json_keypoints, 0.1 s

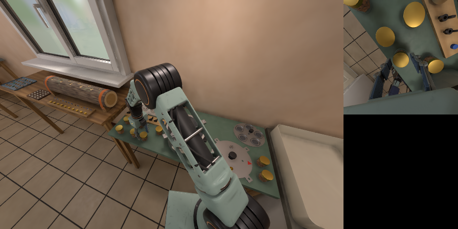R 437 389 70, 0 0 -100, 85 -52 0, 64. Base. Camera 1 144 724, 70 7 -71, 11 -99 0
{"arm": {"points": [437.4, 388.6, 189.7, 401.5, 410.6, 69.7, 473.4, 366.7, 69.7]}, "base": [0.0, 0.0, 0.000]}

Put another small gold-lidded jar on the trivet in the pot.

{"arm": {"points": [437.2, 388.5, 180.7, 401.5, 410.6, 60.7, 473.4, 366.7, 60.8]}, "base": [0.0, 0.2, 0.000]}
